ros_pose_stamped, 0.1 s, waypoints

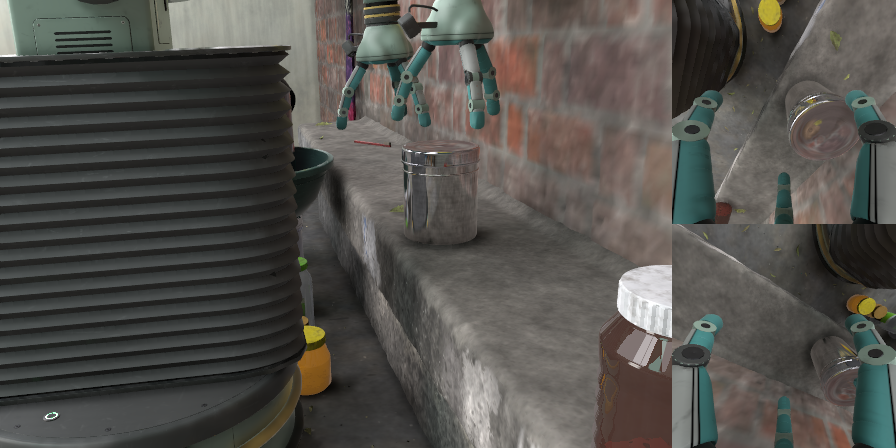R 499 -166 639, 0 0 -100, 0 100 0, 142, tips 0 -82 147, 71 41 147, -71 41 147. L 456 49 611, 5 0 -100, 50 87 3, 142, tips 0 82 147, 71 -41 147, -71 -41 147. Camera 204 -1018 742, 14 95 -28, 99 -15 -4
right_pose: {position: {x: 0.4988, y: -0.1663, z: 0.6386}, orientation: {x: 0.000, y: -1.000, z: 0.000, w: 0.001}}
right_gripper: {position: 0.1421}
right_thumb: {thumb_x: 0.0000, thumb_y: -0.0818, thumb_z: 0.1467}
right_index: {index_x: 0.0707, index_y: 0.0408, index_z: 0.1467}
right_middle: {middle_x: -0.0707, middle_y: 0.0408, middle_z: 0.1467}
left_pose: {position: {x: 0.4559, y: 0.0490, z: 0.6113}, orientation: {x: 0.259, y: 0.966, z: 0.007, w: 0.025}}
left_gripper: {position: 0.1421}
left_thumb: {thumb_x: 0.0000, thumb_y: 0.0819, thumb_z: 0.1465}
left_index: {index_x: 0.0705, index_y: -0.0410, index_z: 0.1467}
left_middle: {middle_x: -0.0710, middle_y: -0.0409, middle_z: 0.1470}

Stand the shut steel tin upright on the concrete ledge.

finished: true
